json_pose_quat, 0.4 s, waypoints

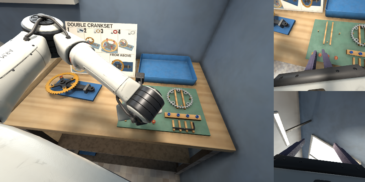R 385 -15 1883, 63 71 32, 44 2 -90, 128. L 383 138 930, 39 27 -88, 56 -83 -1, 23. Base. Head 22 48. Camera 143 30 1359, 62 26 -74, 38 -92 0
{"right": {"position": [0.385, -0.015, 1.883], "rotation": [0.704, -0.570, 0.118, -0.407], "gripper": 0.128}, "left": {"position": [0.383, 0.138, 0.930], "rotation": [0.074, -0.927, -0.286, -0.231], "gripper": 0.023}, "base": [0.000, 0.000, 0.000], "head": [0.391, 0.836]}

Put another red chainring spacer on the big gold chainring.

{"left": {"position": [0.381, 0.139, 0.891], "rotation": [0.071, -0.929, -0.281, -0.231]}}
